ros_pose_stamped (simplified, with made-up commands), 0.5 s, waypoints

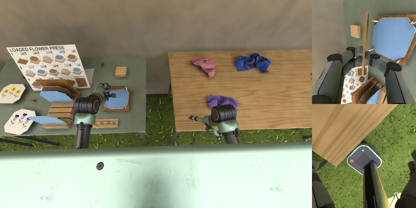R 300 -284 95, 0 -1 -100, -67 -74 1, 126, tips 0 -98 130, 12 96 133, -12 96 132. L 516 263 195, 75 -1 -67, -67 1 -75, 0, tips 0 8 145, 12 -7 146, -12 -7 146. Base. Camera 114 -2 803, 45 -1 -89, -3 -100 0
right_pose: {position: {x: 0.3001, y: -0.2842, z: 0.0950}, orientation: {x: 0.934, y: -0.357, z: 0.001, w: 0.003}}
right_gripper: {position: 0.1261}
right_thumb: {thumb_x: 0.0000, thumb_y: -0.0975, thumb_z: 0.1297}
right_index: {index_x: 0.0115, index_y: 0.0960, index_z: 0.1325}
right_middle: {middle_x: -0.0115, middle_y: 0.0961, middle_z: 0.1325}
left_pose: {position: {x: 0.5164, y: 0.2635, z: 0.1952}, orientation: {x: -0.639, y: 0.652, z: -0.289, w: 0.288}}
left_gripper: {position: 0.0000}
left_thumb: {thumb_x: 0.0000, thumb_y: 0.0085, thumb_z: 0.1447}
left_index: {index_x: 0.0115, index_y: -0.0075, index_z: 0.1460}
left_middle: {middle_x: -0.0115, middle_y: -0.0073, middle_z: 0.1459}
base: {forward: 0.0000, left: 0.0000, turn_left: 0.000}

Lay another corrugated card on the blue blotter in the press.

right_pose: {position: {x: 0.3002, y: -0.2842, z: 0.0949}, orientation: {x: 0.934, y: -0.357, z: 0.001, w: 0.003}}
right_index: {index_x: 0.0115, index_y: 0.0971, index_z: 0.1317}
right_middle: {middle_x: -0.0115, middle_y: 0.0972, middle_z: 0.1317}
left_pose: {position: {x: 0.5064, y: 0.2638, z: 0.1252}, orientation: {x: -0.639, y: 0.651, z: -0.289, w: 0.288}}
left_thumb: {thumb_x: 0.0000, thumb_y: -0.0048, thumb_z: 0.1380}
left_index: {index_x: 0.0115, index_y: 0.0033, index_z: 0.1411}
left_middle: {middle_x: -0.0115, middle_y: 0.0035, middle_z: 0.1411}
base: {forward: -0.0002, left: 0.0002, turn_left: 0.000}
